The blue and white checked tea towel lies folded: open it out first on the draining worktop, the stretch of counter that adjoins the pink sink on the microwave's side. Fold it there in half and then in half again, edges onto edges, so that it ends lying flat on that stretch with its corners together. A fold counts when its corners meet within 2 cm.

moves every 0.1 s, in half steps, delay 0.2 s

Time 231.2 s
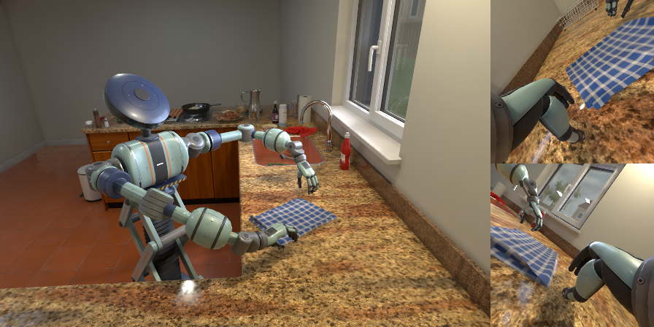C523 R534683489552579534566438542036t515522624i521573625m504572625r488573621e419630478 L570683592500600500452500588059t515490625i521416626m504416625r488415621e495630667

hold
hold
hold
hold
L496500505
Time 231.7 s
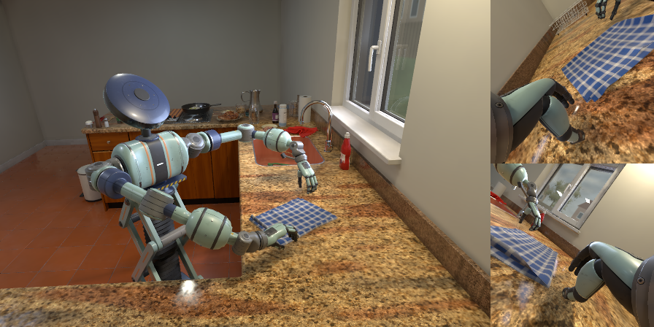C523 R534683489552579534566438542036t515522624i521573625m504572625r488573621e419630478 L570684594500600500458500591059t515490625i521416626m504416625r488415621e495630668

hold
hold
hold
L493498495499490498500t500499500r500501500
L490498487499476498500t500495500i500503500m500502500
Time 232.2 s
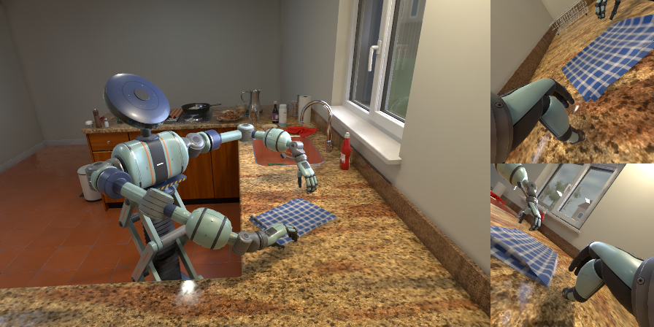C523 R534683489552579534566438542036t515522624i521573625m504572625r488573621e419630478 L570684595500600500458500591059t515490625i521416626m504416625r488415621e495630668

L487498482497468499500t500500499i500501500m500501500
L485498478497466499500t500501500
L487498477499464498500m500499500
L488498479498464497500
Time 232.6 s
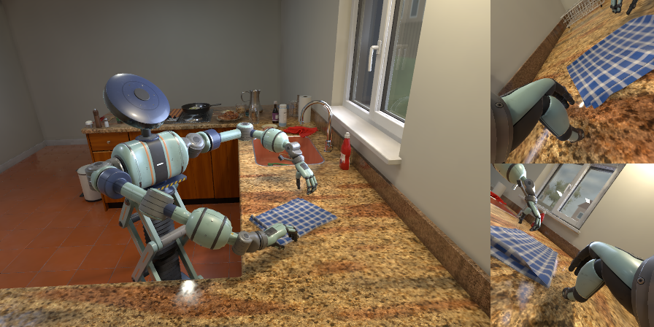C523 R534683489552579534566438542036t515522624i521573625m504572625r488573621e419630478 L568684591500600499442501581056t515488624i521417626m504417625r488416621e494629669

L487498477496464498500
L488498479497464499500
L488500479497466499500
L488506484497470499500
